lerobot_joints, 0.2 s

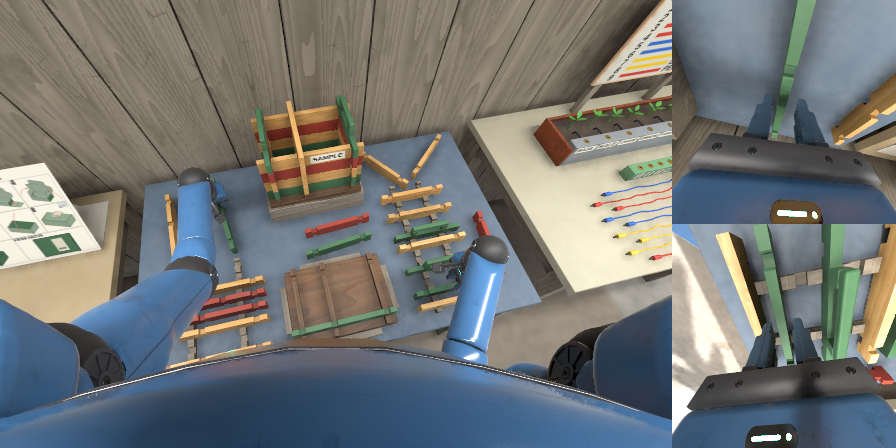R joints 24 -8 101 0 -93 53, 358 -340 77, 0 0 -100, 97 23 0, 27. L joints 17 26 54 -2 -63 7, 620 391 71, 27 12 -95, -40 92 0, 33. Torso joints 800. Base. Head 0 62. Camera 95 1 927, 47 0 -88, 0 -100 0
{"right_j1.pos": 24.1, "right_j2.pos": -8.2, "right_j3.pos": 101.3, "right_j4.pos": -0.1, "right_j5.pos": -93.2, "right_j6.pos": 52.5, "right_grip.pos": 29, "left_j1.pos": 17.3, "left_j2.pos": 26.3, "left_j3.pos": 54.0, "left_j4.pos": -2.0, "left_j5.pos": -63.0, "left_j6.pos": 6.8, "left_grip.pos": 35, "t1.pos": 800.0, "forward.pos": 0.0, "left.pos": 0.0, "turn_left.pos": 0.0, "pan.pos": 0.1, "tilt.pos": 62.0}

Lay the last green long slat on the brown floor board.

{"right_j1.pos": 24.0, "right_j2.pos": -8.2, "right_j3.pos": 101.3, "right_j4.pos": -0.1, "right_j5.pos": -93.2, "right_j6.pos": 52.5, "right_grip.pos": 29, "left_j1.pos": 17.3, "left_j2.pos": 26.5, "left_j3.pos": 53.5, "left_j4.pos": -2.3, "left_j5.pos": -62.3, "left_j6.pos": 7.2, "left_grip.pos": 35, "t1.pos": 800.0, "forward.pos": -0.2, "left.pos": -0.1, "turn_left.pos": 0.0, "pan.pos": 0.0, "tilt.pos": 62.0}
